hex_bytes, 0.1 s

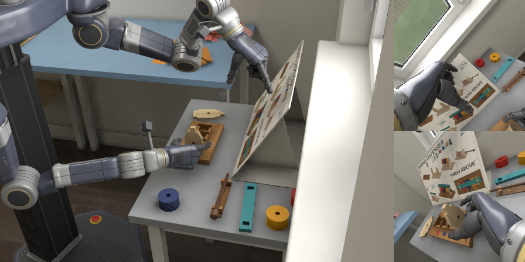R -54 831 1129, 25 33 91, 96 1 -26, 53, tips 15 0 124, 15 93 125, 6 43 74, -10 41 66, -21 40 59. L 109 614 1082, 0 100 0, -86 0 51, 72, tips 15 12 123, 15 -105 124, 6 -44 75, -10 -40 66, -21 -39 60. Base. Camera 895, -3 57 82, 100 5 0

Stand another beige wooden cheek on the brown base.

8067FE7EB8008008007248008008008008008008008008008008008008008008007ED80C80D8008008005148017C48188028838138008008008008008007FB7FE7F0800800800
